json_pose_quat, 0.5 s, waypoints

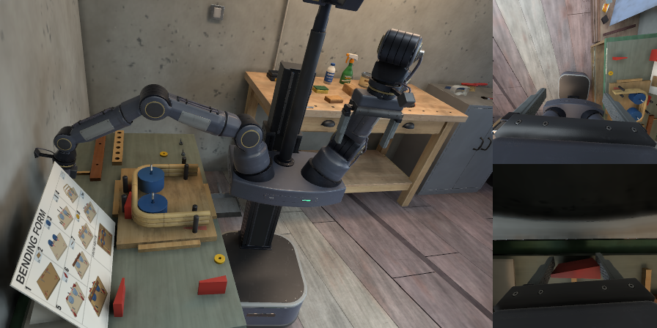R 154 -845 780, 6 -24 -97, -97 -25 0, 79. L 446 21 1259, 0 0 -100, 0 -100 0, 110. Base. Camera 1125 -388 1601, -83 16 -54, 9 98 16
{"right": {"position": [0.154, -0.845, 0.780], "rotation": [0.078, 0.784, -0.608, 0.099], "gripper": 0.079}, "left": {"position": [0.446, 0.021, 1.259], "rotation": [0.001, -1.000, 0.000, 0.001], "gripper": 0.110}, "base": [0.000, 0.000, 0.000]}

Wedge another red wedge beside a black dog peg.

{"right": {"position": [0.148, -0.822, 0.838], "rotation": [0.078, 0.784, -0.608, 0.100], "gripper": 0.069}, "left": {"position": [0.446, 0.020, 1.259]}}
